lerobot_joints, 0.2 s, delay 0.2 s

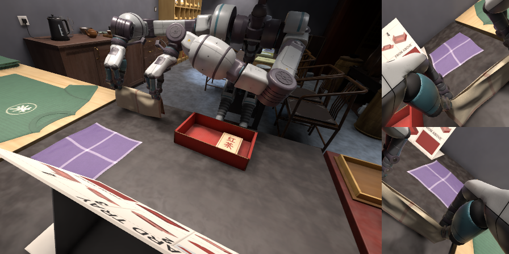R joints 58 81 -26 111 74 -59 17, 674 -491 946, 0 0 -100, 98 17 0, 0, tips 16 46 153, 26 61 154, 6 63 154. L joints 101 -2 -74 95 33 -101 75, 672 -296 947, 0 0 -100, -99 11 0, 0, tips 21 -45 154, 30 -62 155, 5 -61 153. Torso joints 396. Base. Camera 1273 85 1271, -78 -27 -56, -38 92 10
{"right_j1.pos": 58.3, "right_j2.pos": 81.5, "right_j3.pos": -26.0, "right_j4.pos": 111.0, "right_j5.pos": 73.5, "right_j6.pos": -59.3, "right_j7.pos": 17.1, "right_grip.pos": 0, "right_thumb_x.pos": 15.9, "right_thumb_y.pos": 45.5, "right_thumb_z.pos": 152.8, "right_index_x.pos": 26.1, "right_index_y.pos": 61.3, "right_index_z.pos": 154.2, "right_middle_x.pos": 6.1, "right_middle_y.pos": 63.4, "right_middle_z.pos": 153.7, "left_j1.pos": 100.7, "left_j2.pos": -1.6, "left_j3.pos": -73.7, "left_j4.pos": 95.3, "left_j5.pos": 33.3, "left_j6.pos": -100.8, "left_j7.pos": 75.0, "left_grip.pos": 0, "left_thumb_x.pos": 20.7, "left_thumb_y.pos": -45.4, "left_thumb_z.pos": 153.6, "left_index_x.pos": 30.2, "left_index_y.pos": -62.4, "left_index_z.pos": 154.8, "left_middle_x.pos": 5.5, "left_middle_y.pos": -61.2, "left_middle_z.pos": 153.3, "t1.pos": 395.8, "forward.pos": 0.0, "left.pos": 0.0, "turn_left.pos": 0.0}

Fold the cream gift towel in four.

{"right_j1.pos": 58.3, "right_j2.pos": 81.5, "right_j3.pos": -26.0, "right_j4.pos": 110.9, "right_j5.pos": 73.6, "right_j6.pos": -59.3, "right_j7.pos": 16.9, "right_grip.pos": 0, "right_thumb_x.pos": 23.6, "right_thumb_y.pos": 70.9, "right_thumb_z.pos": 143.5, "right_index_x.pos": 28.7, "right_index_y.pos": 44.3, "right_index_z.pos": 147.4, "right_middle_x.pos": 6.6, "right_middle_y.pos": 56.5, "right_middle_z.pos": 150.4, "left_j1.pos": 100.7, "left_j2.pos": -1.6, "left_j3.pos": -73.7, "left_j4.pos": 95.3, "left_j5.pos": 33.3, "left_j6.pos": -100.8, "left_j7.pos": 74.9, "left_grip.pos": 0, "left_thumb_x.pos": 23.9, "left_thumb_y.pos": -71.6, "left_thumb_z.pos": 143.9, "left_index_x.pos": 28.8, "left_index_y.pos": -44.5, "left_index_z.pos": 146.8, "left_middle_x.pos": 6.2, "left_middle_y.pos": -55.8, "left_middle_z.pos": 150.7, "t1.pos": 395.8, "forward.pos": 0.0, "left.pos": 0.0, "turn_left.pos": 0.0}
